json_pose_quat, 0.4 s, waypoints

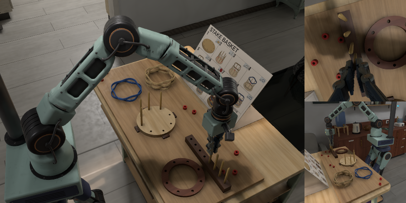R 570 -63 963, 0 1 -100, -98 -19 0, 6. Base. Camera 164 -657 1874, 21 68 -70, 96 -29 0
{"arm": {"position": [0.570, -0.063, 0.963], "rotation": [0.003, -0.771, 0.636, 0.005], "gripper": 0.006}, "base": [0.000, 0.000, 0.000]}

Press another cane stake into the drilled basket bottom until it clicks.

{"arm": {"position": [0.568, -0.054, 1.009], "rotation": [0.003, -0.771, 0.637, 0.005], "gripper": 0.000}}
